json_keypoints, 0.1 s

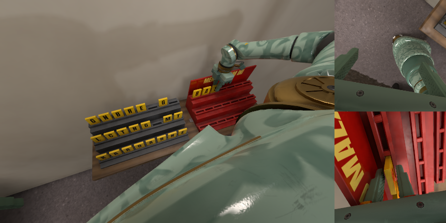R 319 -568 958, 0 0 -100, -94 33 0, 23. L 312 328 1069, 0 0 -100, 0 -100 0, 110. Base. Head -38 56. Camera 94 -44 1455, 44 -34 -83, -61 -79 0
{"right": {"points": [319.0, -567.9, 1078.0, 339.2, -575.4, 958.0, 298.6, -561.1, 957.9]}, "left": {"points": [311.4, 328.3, 1189.4, 311.9, 263.3, 1069.4, 311.7, 393.3, 1069.5]}, "base": [0.0, 0.0, 0.000], "head": [-0.662, 0.976]}

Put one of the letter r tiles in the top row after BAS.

{"right": {"points": [318.4, -567.1, 1083.6, 338.7, -574.8, 963.6, 298.1, -560.6, 963.5]}, "left": {"points": [311.3, 328.5, 1189.5, 311.8, 263.5, 1069.5, 311.6, 393.5, 1069.5]}, "base": [0.2, -0.2, 0.000]}
